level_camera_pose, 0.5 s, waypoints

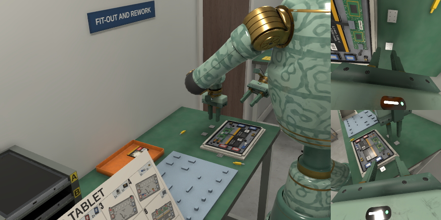R 366 612 1390, -71 51 -49, -57 0 82, 50. L 198 663 1338, 0 100 0, -74 -1 67, 29. Base. Camera 717, -2 41 91, 100 5 0
R591653598429551451443500582050 L550666584500600500426499567029 B500500500

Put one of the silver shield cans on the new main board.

L548671586500600500416499555029
